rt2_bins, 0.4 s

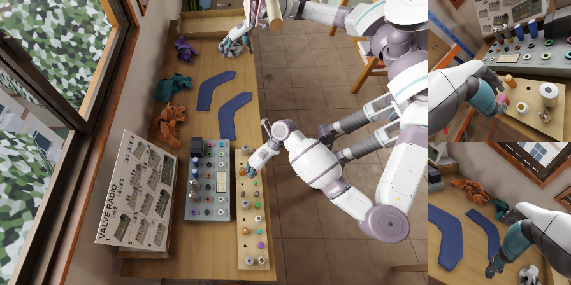R 708 -295 1052, 0 0 -100, 100 0 0, 119, tips 21 -14 152, 30 130 154, 6 130 155. L 676 301 871, 0 0 -100, -75 -66 0, 29, tips 22 -34 153, 34 -83 154, 9 -82 155. Base. Camera 817 735 1867, 4 -51 -86, -100 4 -7

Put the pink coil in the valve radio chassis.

0 128 128 128 128 128 128 0 128 128 128 128 128 128 128 128 128 128 128 123 128 128 128 224 128 125 128 128 131 128 128 132 128 128 128 128
